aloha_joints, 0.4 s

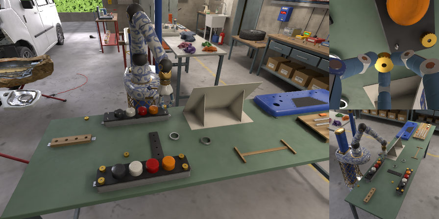R joints 13 24 35 120 -21 41 -99, 431 108 119, 1 0 -100, -70 72 -1, 19, tips 0 -18 146, 16 9 147, -14 9 146. Torso joints 585. Base. Camera 1300 -69 700, -81 16 -57, 19 98 1
[0.234, 0.420, 0.608, 2.100, -0.368, 0.718, -1.729, 0.14, 0.000, -0.018, 0.146, 0.016, 0.009, 0.147, -0.014, 0.009, 0.146, 0.585, 0.000, 0.000, 0.000]

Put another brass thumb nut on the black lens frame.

[0.201, 0.430, 0.624, 2.145, -0.408, 0.676, -1.749, 0.03, 0.000, -0.013, 0.144, 0.008, 0.004, 0.143, -0.007, 0.005, 0.143, 0.585, 0.000, 0.000, 0.000]
